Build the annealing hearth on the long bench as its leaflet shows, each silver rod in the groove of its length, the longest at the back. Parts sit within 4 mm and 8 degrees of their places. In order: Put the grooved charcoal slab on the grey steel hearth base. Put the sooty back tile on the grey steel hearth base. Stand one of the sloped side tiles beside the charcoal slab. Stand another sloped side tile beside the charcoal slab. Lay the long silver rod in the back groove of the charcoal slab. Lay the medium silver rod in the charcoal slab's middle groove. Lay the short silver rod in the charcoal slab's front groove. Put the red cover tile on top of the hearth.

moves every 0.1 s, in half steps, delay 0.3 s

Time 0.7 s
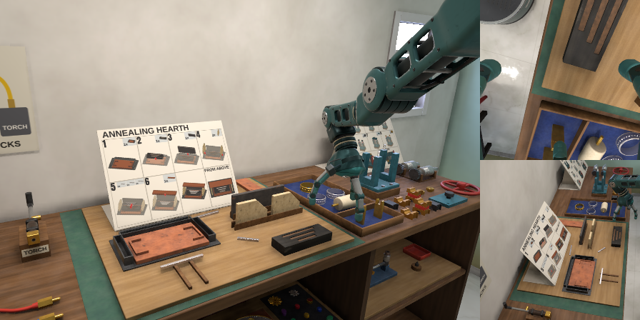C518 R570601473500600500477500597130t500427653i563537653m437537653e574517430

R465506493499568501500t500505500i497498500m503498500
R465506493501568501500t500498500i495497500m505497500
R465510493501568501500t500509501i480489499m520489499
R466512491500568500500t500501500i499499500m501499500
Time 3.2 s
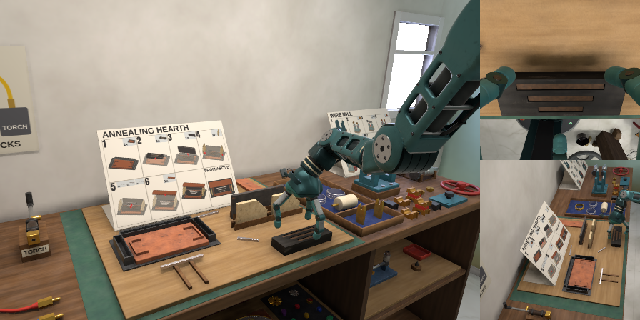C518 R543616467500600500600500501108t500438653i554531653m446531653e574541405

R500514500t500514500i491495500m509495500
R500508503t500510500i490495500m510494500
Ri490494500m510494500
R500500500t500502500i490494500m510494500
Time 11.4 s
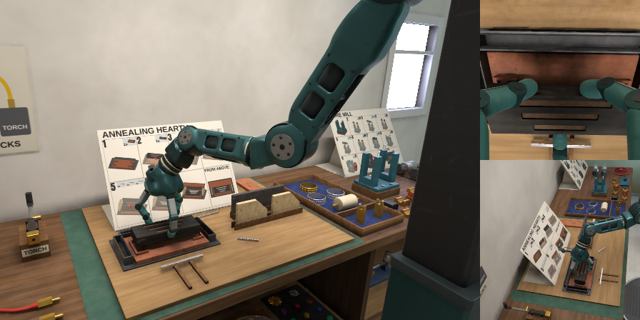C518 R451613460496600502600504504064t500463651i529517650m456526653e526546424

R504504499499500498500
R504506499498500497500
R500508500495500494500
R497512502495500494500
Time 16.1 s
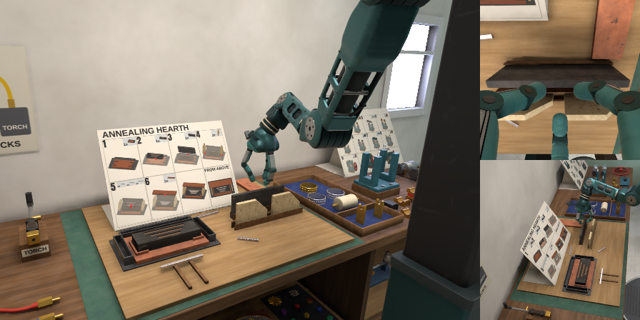C518 R518597511500600500600500501036t500474653i523513652m477513653e549542447

R489512508499500498500
R489514508
R495516504
R500528500
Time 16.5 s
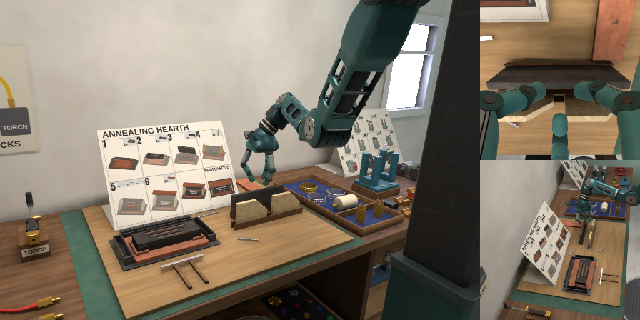C518 R517598512500600500600500501036t500474653i523513652m477513653e549542448

R502540499
R502538499
R500528500t500503500i498499500m503498500
R498518501t500509500i493496500m508496500
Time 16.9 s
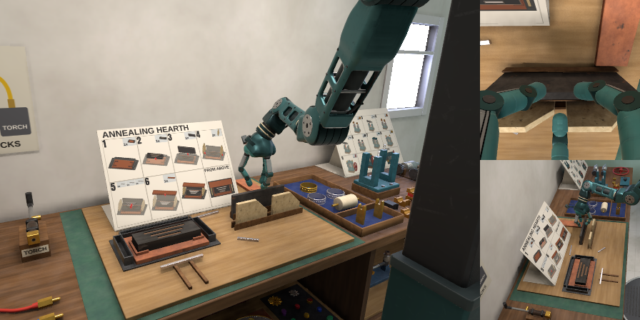C518 R516604512500600499600500502036t500474653i523513652m477513653e548541449

R498512501t500507500i494497500m506497500
R500506500t500507497i490494496m509495496
Rt500502500i498499500m502499500
Rt500504501i497498501
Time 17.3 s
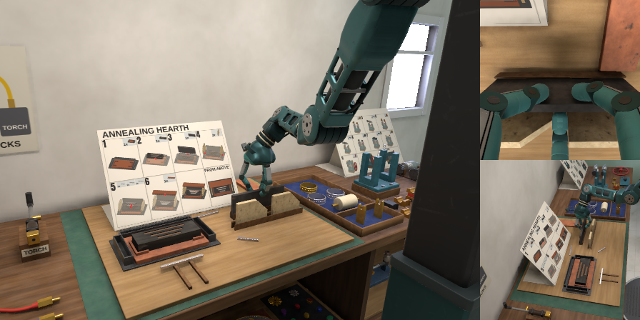C518 R516608513500600499600500501024t500480653i518511653m482510653e548541450

Rt500497501m498501501
Rt500497500i496498500
Rt500506498i494497497m506496497
Rt500515494i486492491m516491492
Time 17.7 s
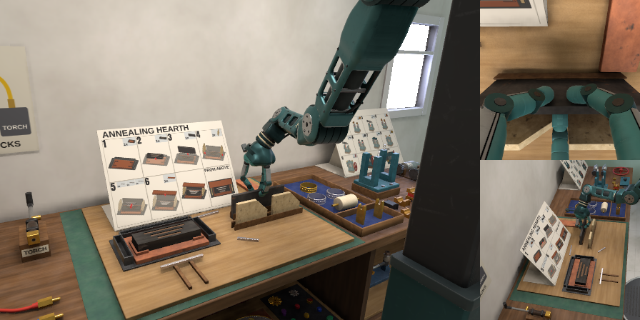C518 R516609513500600499600500502018t500483653i515508653m483510653e548541450

Rt500521490i479488485m524486485
Rt500515492i481489487
Rt500510495i485492490m525486484
Rm526485484
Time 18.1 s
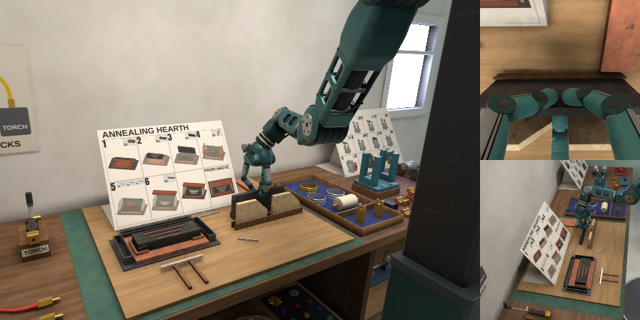C518 R516609512500600499600500502007t500492649i508504649m484509652e548541450

R500496500i486493491
R500492500i485493491m526485483
R500486500i485494491
R500478500t500512492i482490487
R500472500
R500466500t500515491i480488484m529483480
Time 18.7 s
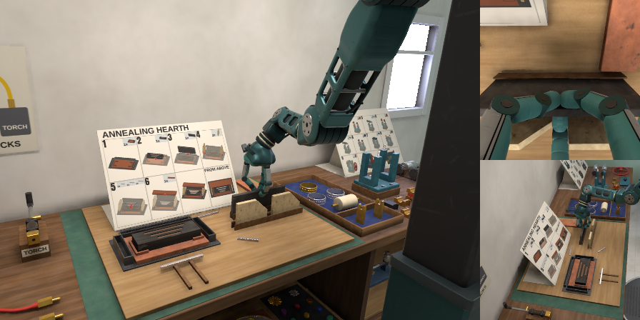C518 R516608512500600499600500501007t500492649i507504649m484509652e548541449

R500464500t500516489i478487481m531482477
R500464500
R500474500
Rt500515490
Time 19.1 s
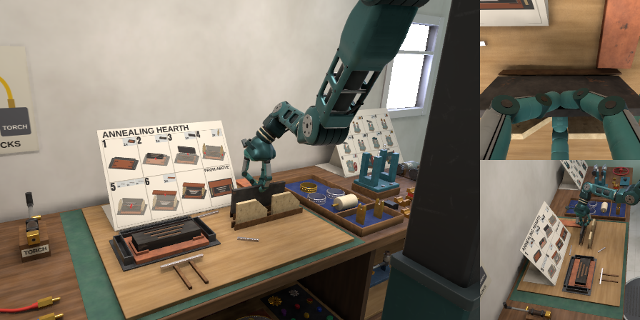C518 R516603513500600500600500502005t500493649i507504649m484510652e548541449

hold
hold
R476492488500498500500
R450488473500498497500
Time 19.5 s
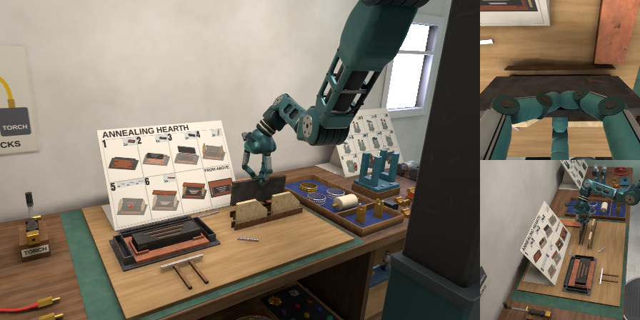C518 R516599513500600499600500501005t500493648i506504649m483510652e548541449

R423484457500498497500
R411482451500498497500
R400480447500496497500
R398482447500496497500
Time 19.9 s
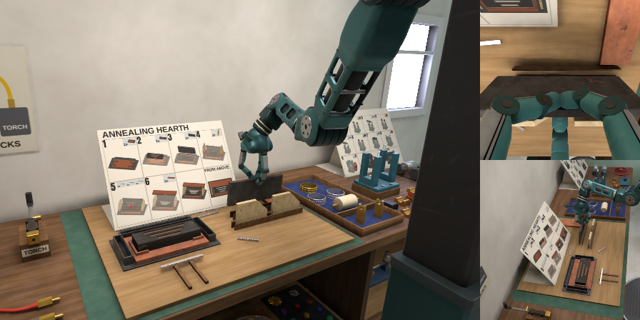C518 R510598509502600500600498502005t500494648i506504649m483510652e545542446

R396486445500498497500
R396490445502498496500
R395496443
R395500443503498498500
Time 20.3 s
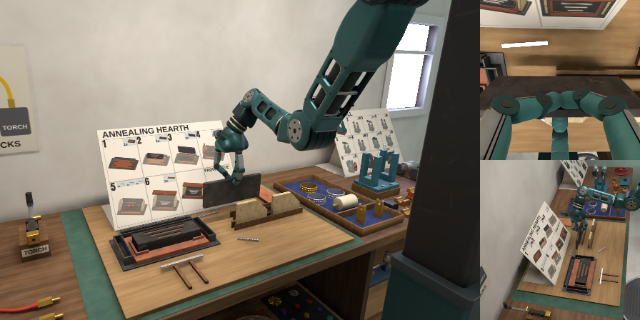C518 R489595499504600500600496505005t500494648i506504649m483510652e536542442

R396506445503500498500
R396510445
R400512447502502499500
R406512451504502499500
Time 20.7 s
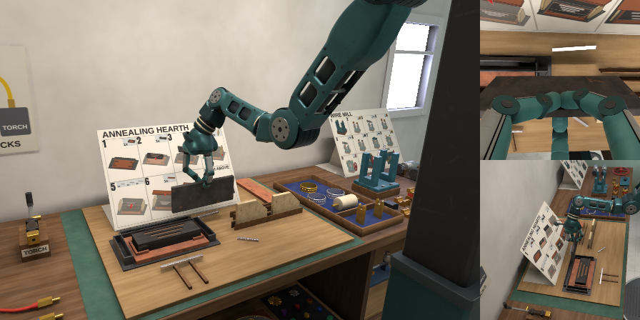C518 R468595488507600502600493506005t500494648i506504649m483510652e524539439

R419510458504502499500
R436508465503502500500
R463502480
hold
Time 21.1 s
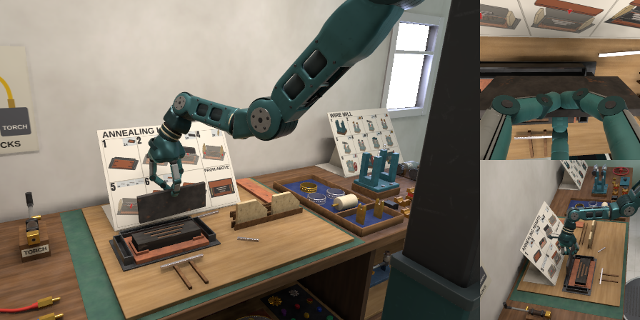C518 R448598478509600504600491504005t500494648i506504649m483510652e512533437

hold
hold
hold
hold
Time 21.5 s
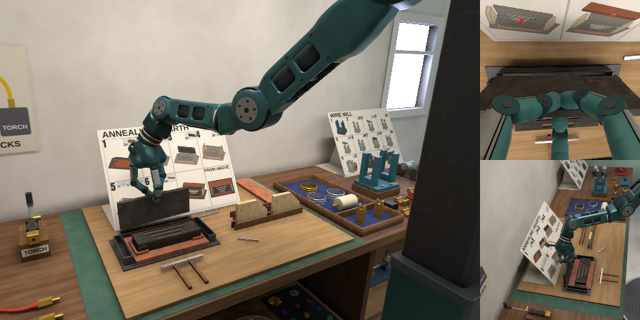C518 R441599474509600504600491503005t500494648i506504649m483510652e508530436

R500502500499500498500
R502508499
R500508497500500497500
R499508496
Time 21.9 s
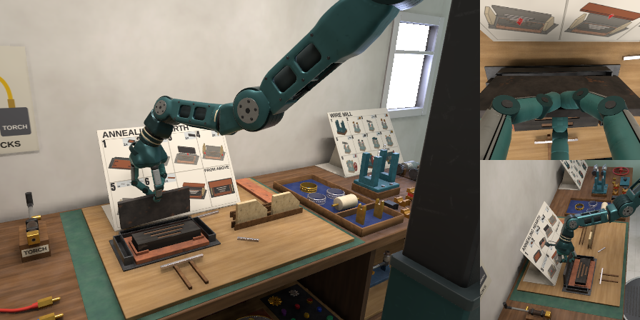C518 R441599475508600504600492503005t500494648i506504649m483510652e508530437

R498506497499500498500
R498506497496500498500
R494508502493500498500
R495512506493500498500
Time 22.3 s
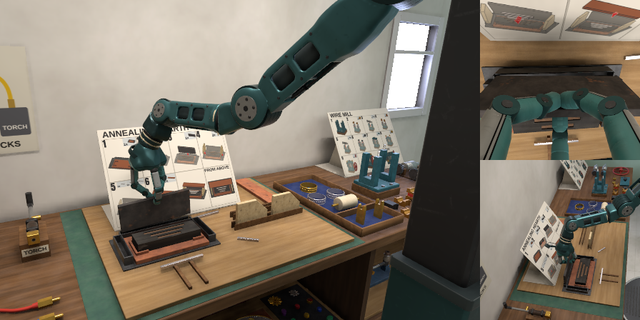C518 R441601474510599504599490503005t500494648i506504649m483510652e507529437

R500518507493500500500
R506520505494500505500
R509518506495500506500
R508514504498500507500
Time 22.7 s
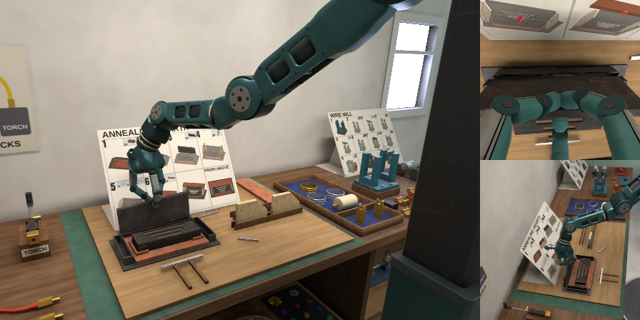C518 R440604474512599500599488504005t500494648i506504649m483510652e503522441

R504506502
R502502499498500501500
hold
hold
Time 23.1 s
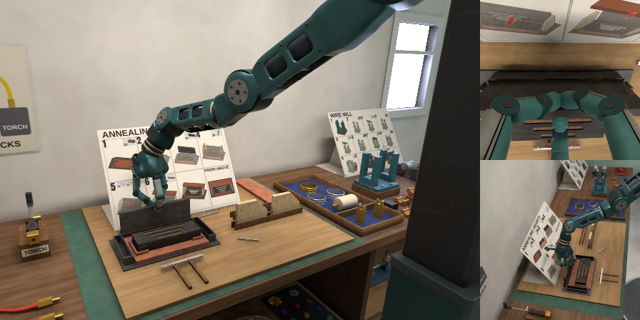C518 R442608475507600497600493504005t500494648i506504649m483510652e504523442

R500500500i479488483m531482478
Rt500507495i487492490m523487485
Rt500492501i503502499m507496495
Rt500481504i515509504m495503500
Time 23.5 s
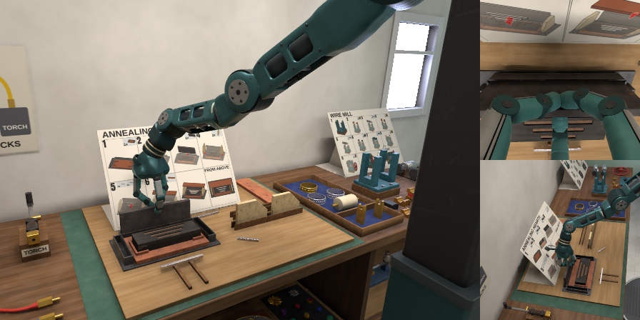C518 R442608475507600496600493504005t500494648i506504649m483510652e504522443

Rt500480504i518510504m493504500
Rt500484503i517510504m492504501
Rt500495501i507504502m496502501
Ri501501500
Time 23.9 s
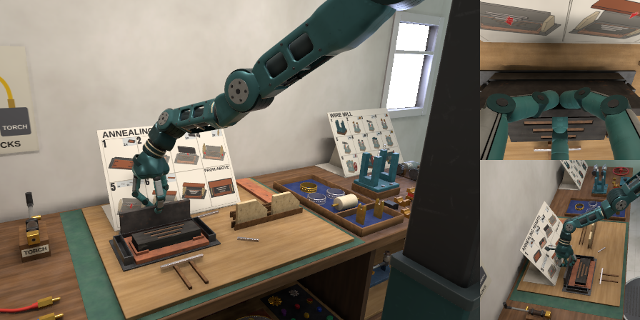C518 R442608475507600496600493504021t500481651i514508650m482511652e504522443

Rt500502500
hold
hold
R500492500m501500500
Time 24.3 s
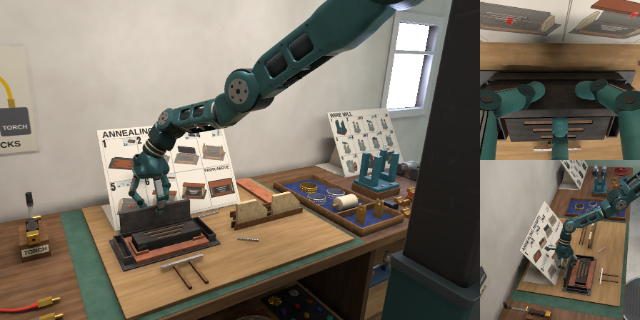C518 R442608475507600496600493504038t500473652i524514652m476514653e504522443

R500482500
R500472500
R506464501t500497500i502501500m497501500
R527466510500506500500t500496500i503502500m496502500
R556474518498512501500
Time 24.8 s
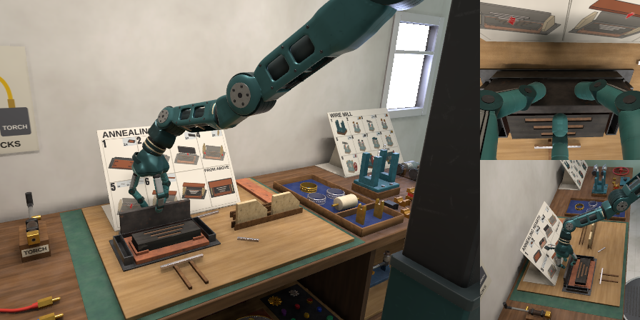C518 R442605475507600496600493504037t500473652i524514652m477513653e506525441

R584476525497520502500
R601470532495526504500
R612466536494530502500
R614466539494532502500
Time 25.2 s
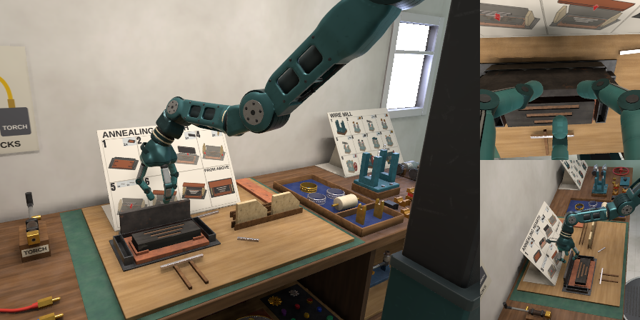C518 R454598479505600495600495494045t500469652i527515652m473516653e516535438

R614470539494534502500
R616474538495536504500
R617484540495538504500
R619494539494540505500
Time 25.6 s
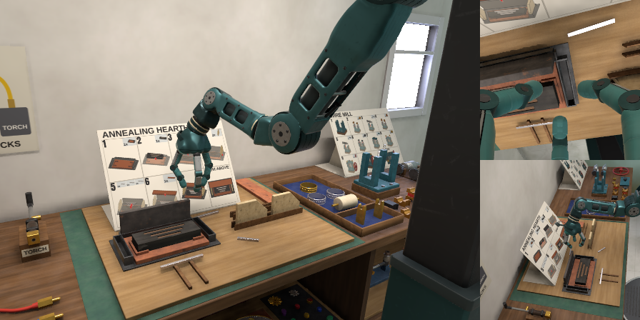C518 R474592485501600491597497475045t500469652i527516652m473516653e532544436

R620508540494540505500
R619518539495540504500
R616524538497542502500
R615528537495542504500
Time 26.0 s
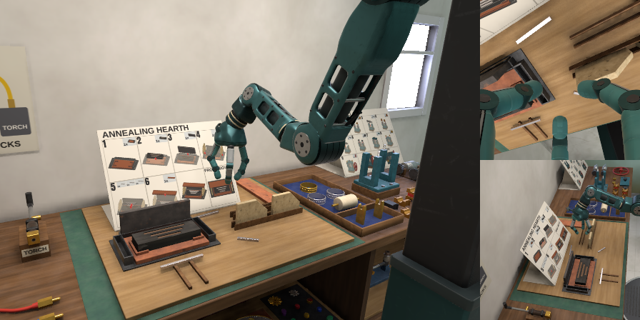C518 R498590493494599488586499449045t500469652i527516652m473516653e544548433

R612530536496540505500
R608530534498540504500
R594526529498534501500
R575520524498528501500
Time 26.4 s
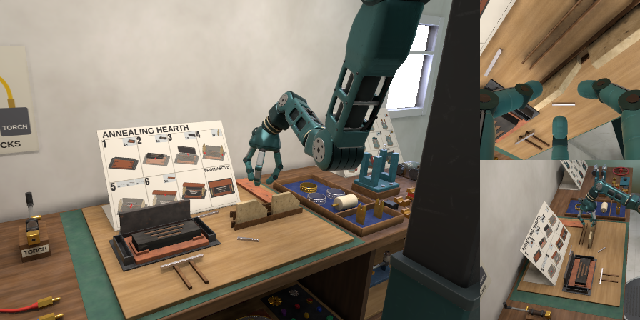C518 R521595500486598487568500427045t500469652i527516652m473516653e553550431

R544510515498516501500
hold
hold
hold
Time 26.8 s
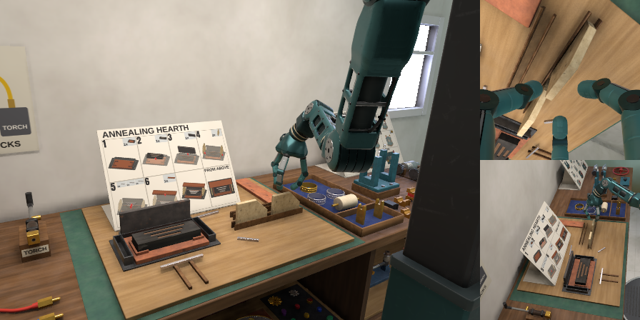C518 R537599505482598489552500415045t500469652i527516652m473516653e558551430

hold
R499512498
R497524500
R496538498
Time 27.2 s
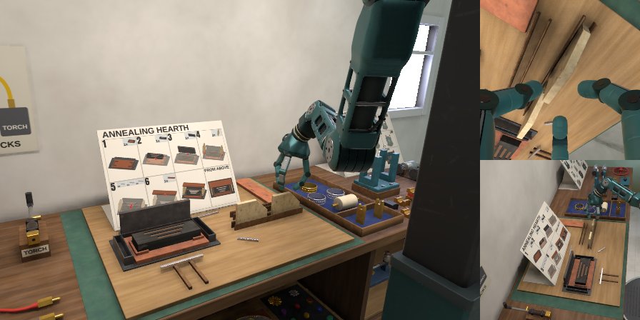C518 R537599505482598489552500415045t500469652i527516652m473516653e558551430

R497542500
R500540500
R500530500t500503500i498499500m503498500
R502518499t500508500i493496500m508495500
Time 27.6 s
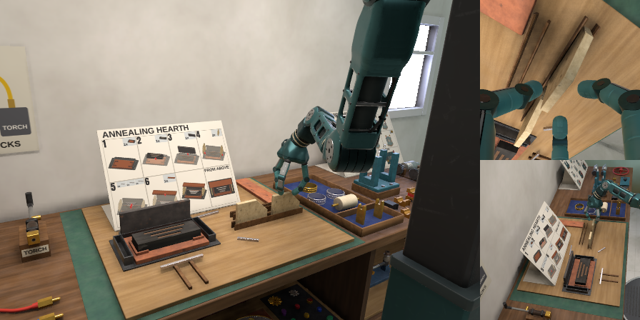C518 R536606504482598489552500415045t500469652i527516652m473516653e558551430

R502512499t500512500i490494500m511494500
Rt500512500i490494500m511494500
Rt500502499i497498499m504498498
Rt500509496i488493494m513492493
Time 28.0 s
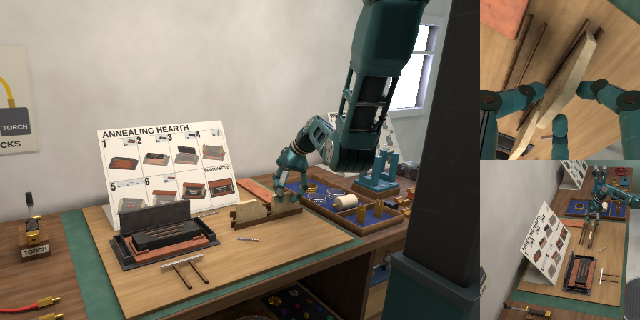C518 R536611504482598489552500415031t500477653i522512653m479512653e558551430

Rt500516492i480489489m520488488
Rt500524488i473485482m527484482
Rt500524487i480488486m521487485
R500500500t500524487i485491489m517490488
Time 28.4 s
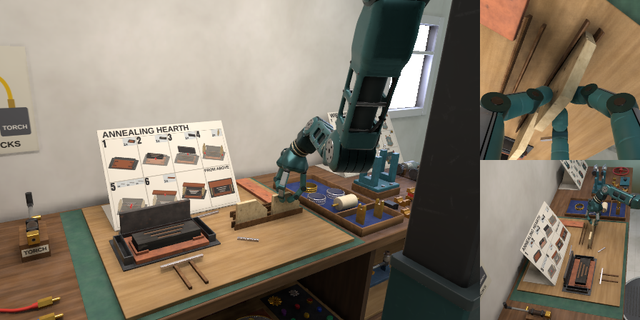C518 R536611504482598489552500415011t500482652i511506649m490506649e558551430

R500498500t500525486i486491490m515490488
R498494501i487491490m515489488
R498486501i487490490m515489489
R500478500i487490490m514489489
R502472499i488489491m514488489
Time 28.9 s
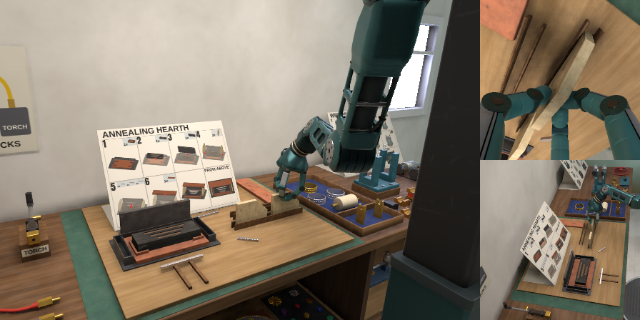C518 R536611504482598489552500415006t500481652i507504648m493504648e558551430

R502468499i488489491m514488489
R500466500i488489491m513487489
R500468500t500526485i489488490m513487488
R498476501i489488490m513486489
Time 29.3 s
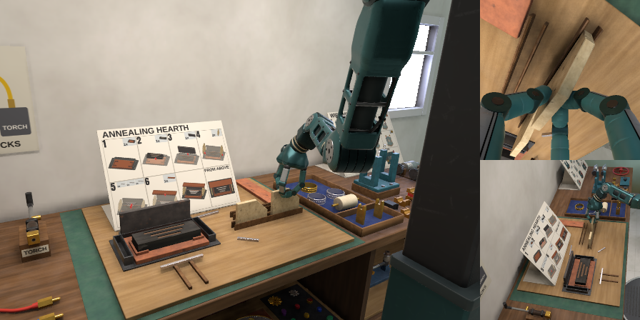C518 R536606504482598489552500415006t500481652i507504648m493504648e558551430

R500488500i490488490m512486489
Ri490487491m512486489
Ri490487491m512486489
Ri491487491m511485489
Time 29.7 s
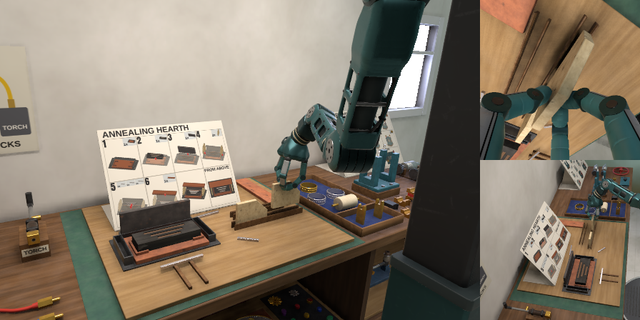C518 R536601505482598489552500415006t500481652i507504648m494504648e558551430

R500490500502492499500i491487491m511485489
R500476500506476501500i492487492m510485490
R500460500511460502500t500527484i492487492m510485490
R500452500514450502500i492487492m510485490
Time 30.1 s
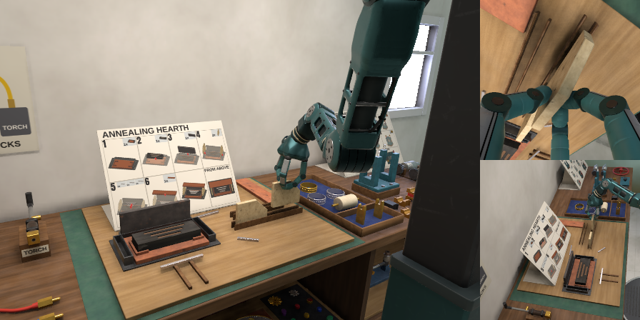C518 R536601504483598489553500415006t500481652i507504648m493504648e558551430

R500444500516442501500i493487492m509485490
R500440500514438499500i493487493m509485491
R500438500514436499500i494487493m509484491
R498438501514436499500i494486493m508484491
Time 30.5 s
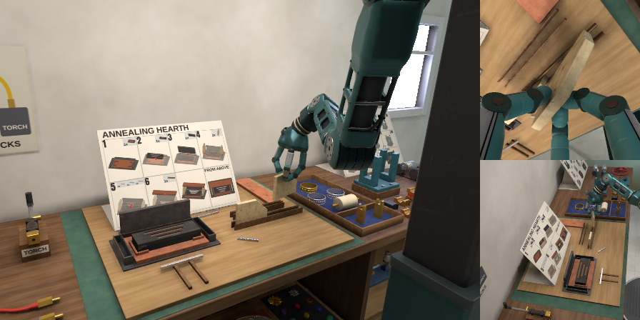C518 R537590504486599493581508443006t500481652i507504648m493504648e559550433

R496440498513436498500t500527483i494486493m508484491
R492442496512436499500i495486493m508484491
R478450491518438501500i495486493m507484491
R458464487529444506500t500528483i496486493m507484491
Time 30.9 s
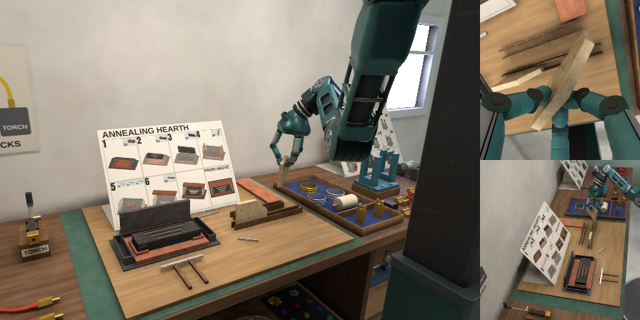C518 R536578504489599498598510485006t500481652i507504648m493504649e559547440

R438486481535448506500i496486494m507484492
R429508475537448502500i496486494m506484492
R431528474535446496500i497486495m506484492
R436538475534446492500i497485495m506484492
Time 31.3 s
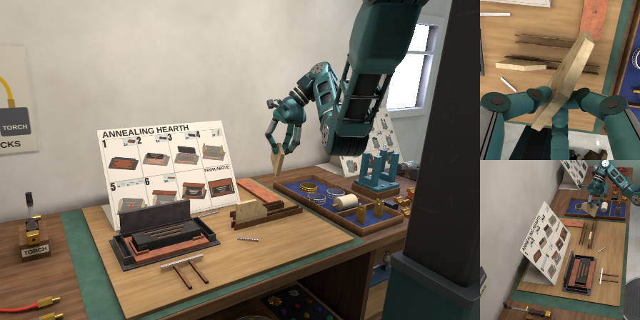C518 R529572503485598511597512522006t500481652i507504648m493504648e557546441

R444542479533446488500i497485494m506484492
R451540482532446483500i497485494m506484492
R454538482532446479500i497485494m506484492
R458536484530446477500i497485494m506484492
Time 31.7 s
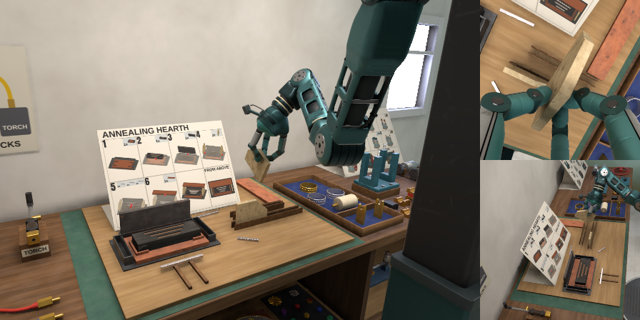C518 R514580498483594531579494561006t500481652i507504648m493504648e552550433

R462534486530446477500t500528482i497485494m506484492
R466532488528446477500i497485494m506484492
R472530489525444476500i497485494m506484492
R473526490525444476500i497485494m506484492
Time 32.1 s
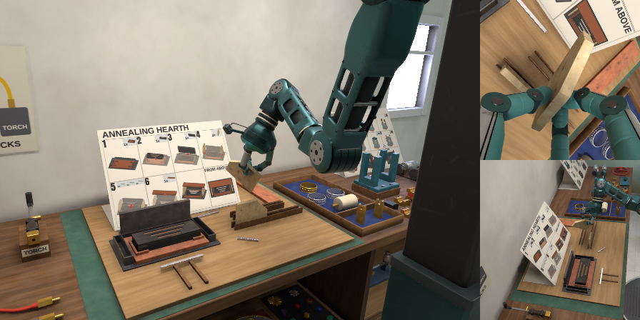C518 R507586496484589543552470580006t500482652i507504648m493504648e549551428

R476522491524444475500i497485495m506484493
R477520492521444474500i497485495m506484493
R478518491518442474500i497485495m506484493
R478518491518442474500i497485494m506484492
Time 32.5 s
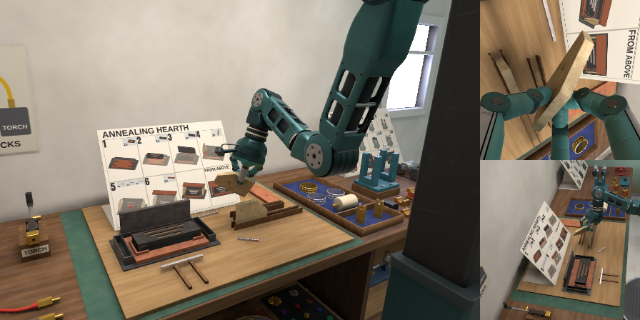C518 R501592494481584551511450586006t500482652i507504648m493504648e546551425

R481514492517442472500i497485494m506484492
R483512490514442472500i497485494m506484492
R482508489511442472500i497485494m506484492
R479508488511442472500i497485494m506484492
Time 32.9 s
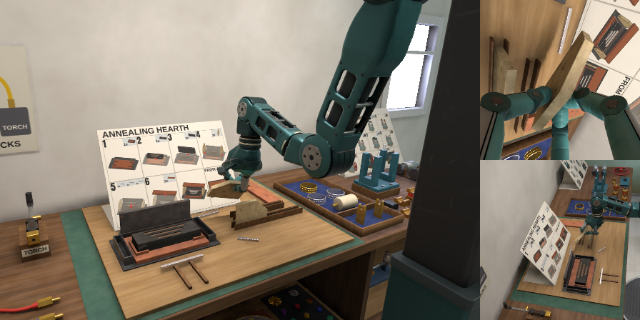C518 R496596493475581552467442575006t500482652i507504648m493504649e543551424

R478506487511442472500i497485494m506484492
R478504484508444471500i497485494m506484492
R476500481504444469500i497485494m506484492
R473498478502444466500i497485494m506484492
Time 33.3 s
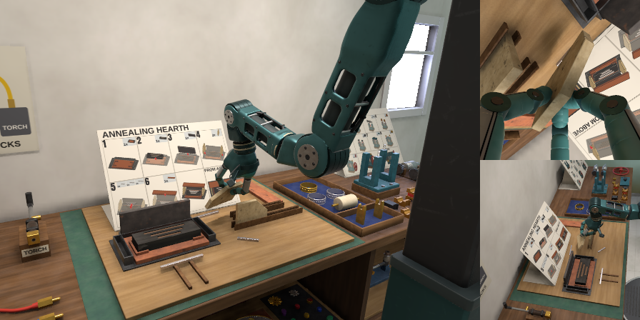C518 R492598491471583547430448548006t500482652i507504648m493504649e540551423

R469498476501444464500i497485494m506484492
R467500472501446464500i497485494m506484492
R462500469501446464500i497485494m506484492
R460500463498448461500i497485494m506484492
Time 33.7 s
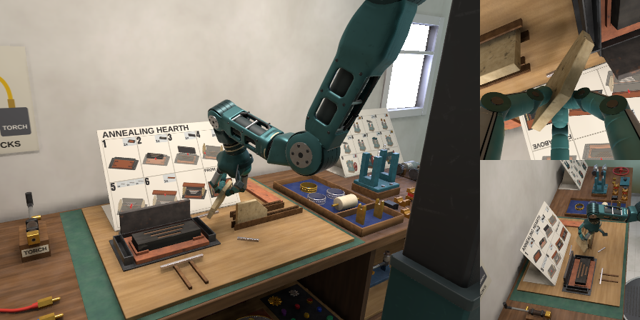C518 R487598486474589538407466514006t500482652i507504648m493504649e535549424

R458500461498450461500i497485494m506484492
R456502461502450463500i497485494m506484492
R459506466504452472500i497485494m506484492
R468510477506456481500i497485494m506484492
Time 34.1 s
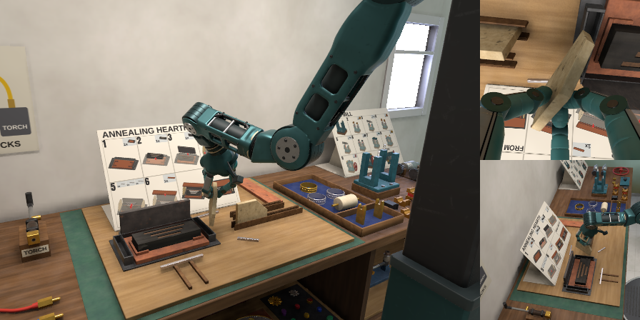C518 R478599478488595528404496474006t500482652i507504648m493504649e526546424

R480510487504468489500i497485494m506484492
R491506494i497485494m506484492
Ri497485494m506484492
R501498502501500502500i497485494m506484492
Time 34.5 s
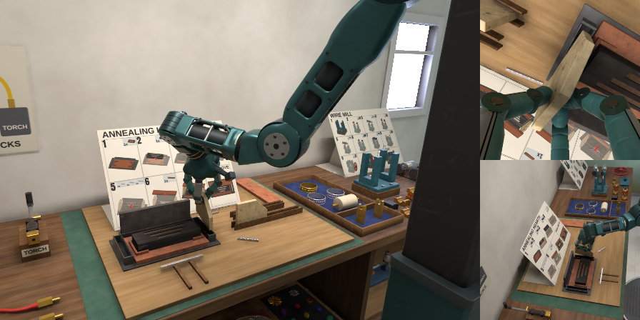C518 R472601474493595529414509449006t500482652i507504648m493504649e521544421

Ri497485494m506484492
Ri497485494m506484492
R500500500498500501500i497485494m506484492
R504500502498498504500i497485494m506484492
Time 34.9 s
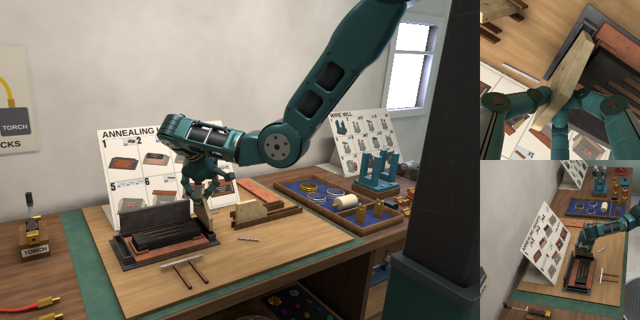C518 R472601474492595529415509449006t500482652i507504648m493504649e521545420

R505502504496498505500i497485494m506484492
R504506502i497485494m506484492
R500508500i497485494m506484492
R499510496i497485494m506484492
